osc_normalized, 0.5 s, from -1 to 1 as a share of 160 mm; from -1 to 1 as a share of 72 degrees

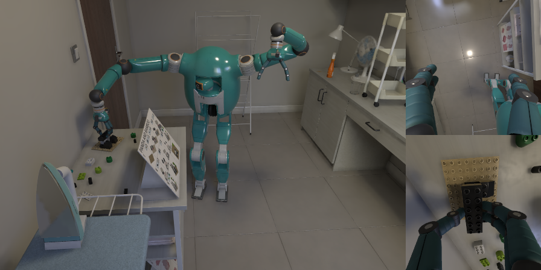R 534 -550 826, 2 2 -100, 7 100 2, 26, tips 0 -22 144, 12 21 146, -12 21 146. L 359 379 1152, 22 0 -97, 0 -100 0, 126, tips 0 75 145, 12 -74 147, -12 -74 147. Base. Camera 1831 260 1618, -86 -15 -49, -17 99 -1

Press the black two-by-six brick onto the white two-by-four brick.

[-0.004, 0.004, -0.063, 0.000, 0.000, 0.000, 0.83, 0.000, 0.000, 0.000, 0.000, 0.000, 0.000, 0.000, 0.000, 0.000, 0.000, 0.000, 0.000, 0.000, 0.000, 0.000, -1.00, 0.000, 0.000, 0.000, 0.000, 0.000, 0.000, 0.000, 0.000, 0.000, 0.000, 0.000, 0.000]
